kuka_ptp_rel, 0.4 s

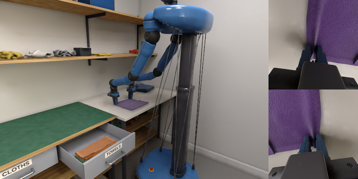R joints -7 22 56 8 -77 -82, 553 -124 817, 1 14 -99, 100 -4 0, 18. L joints -9 26 50 8 -75 -85, 564 106 817, 0 -14 -99, -100 4 -1, 17. Torso joints 796. Base. Camera -557 1258 1383, 59 -77 -25, -79 -61 1

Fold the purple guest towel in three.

R: PTP_REL {A1 -0.03, A2 -0.82, A3 1.32, A4 0.33, A5 -0.58, A6 0.00}
R: GRIP(6.9)
L: PTP_REL {A1 0.00, A2 -0.78, A3 1.28, A4 -0.05, A5 -0.71, A6 0.07}
L: GRIP(6.6)
